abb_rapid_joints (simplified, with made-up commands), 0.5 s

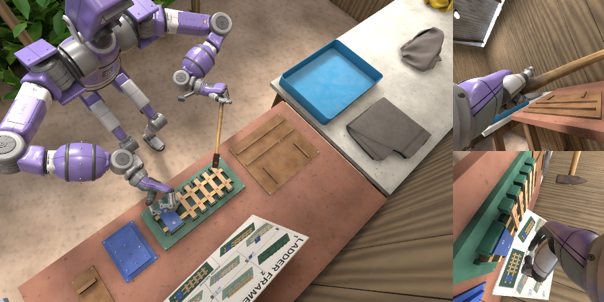R joints 143 54 -123 110 10 -46 26, 678 -248 898, 75 -53 -41, 58 81 1, 5, tips 17 33 106, 18 61 108, 6 44 73, -10 40 66. L joints 112 56 -104 138 -17 -108 120, 542 226 883, 77 15 -62, -49 -48 -73, 0, tips 63 -97 79, 22 -37 62, 5 -41 52, -12 -41 48. Torso joints 276. Base. Camera 890 -285 1770, -23 36 -90, 74 67 8
T_ROB_R: MoveAbsJ [143.3,54.1,-122.6,110.4,10.2,-45.7,25.9], v10, fine, tool0;
T_ROB_R: g_MoveTo 4.8;
T_ROB_R: Set_thumb [17.4,32.7,106.0];
T_ROB_R: Set_index [18.0,61.0,107.6];
T_ROB_R: Set_middle [6.2,43.9,73.0];
T_ROB_R: Set_ring [-9.7,39.9,65.8];
T_ROB_L: MoveAbsJ [112.2,56.3,-104.0,137.7,-17.0,-107.7,120.1], v10, fine, tool0;
T_ROB_L: g_MoveTo 0.0;
T_ROB_L: Set_thumb [63.0,-96.7,78.8];
T_ROB_L: Set_index [21.9,-37.0,61.6];
T_ROB_L: Set_middle [5.0,-40.9,51.9];
T_ROB_L: Set_ring [-12.4,-41.2,47.5];
Set_torso [275.7];
Set_base [0.0,0.0,0.0];

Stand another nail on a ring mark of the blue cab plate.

T_ROB_R: MoveAbsJ [141.7,74.5,-122.1,116.7,5.6,-40.4,19.4], v300, fine, tool0;
T_ROB_R: g_MoveTo 5.1;
T_ROB_R: Set_thumb [17.4,32.4,106.1];
T_ROB_R: Set_index [18.0,60.9,107.7];
T_ROB_R: Set_middle [6.3,44.0,73.9];
T_ROB_R: Set_ring [-9.8,40.0,65.8];
T_ROB_L: MoveAbsJ [112.0,56.4,-103.7,137.8,-16.9,-107.6,121.0], v10, fine, tool0;
T_ROB_L: Set_thumb [64.1,-95.6,79.7];
T_ROB_L: Set_index [22.4,-39.3,58.5];
T_ROB_L: Set_middle [5.1,-44.7,52.2];
T_ROB_L: Set_ring [-12.2,-42.1,46.3];
